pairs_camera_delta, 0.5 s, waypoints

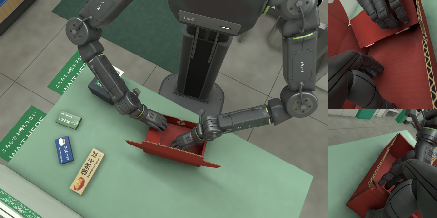R -30 58 1088, 4 38 92, 96 23 -14, 44, tips 13 12 104, 18 67 105, 3 70 105, -11 67 102, -22 67 94. L 79 144 1091, -1 37 93, 96 -27 12, 69, tips 12 0 106, 18 -83 106, 3 -80 104, -11 -84 103, -23 -83 89. Base. Camera 1080, 1 -37 -93

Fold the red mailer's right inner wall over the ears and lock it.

R: position x=-14 y=+5 z=+19 rotation rx=+1.2 ry=-4.6 rz=+0.5 grip=-15 thumb thumb_x=+0 thumb_y=+9 thumb_z=-1 index index_x=+0 index_y=-6 index_z=+0 middle middle_x=+0 middle_y=-6 middle_z=+0 ring ring_x=+0 ring_y=-5 ring_z=+0 little little_x=-1 little_y=-4 little_z=-2 | L: position x=+6 y=-1 z=-4 rotation rx=+0.3 ry=+0.1 rz=+0.8 grip=+4 thumb thumb_x=+0 thumb_y=+2 thumb_z=-1 index index_x=+0 index_y=+0 index_z=+0 middle middle_x=+0 middle_y=-3 middle_z=+1 ring ring_x=+0 ring_y=+0 ring_z=+0 little little_x=+0 little_y=-1 little_z=-1 | base forward=+1 left=+0 turn_left=+0.0
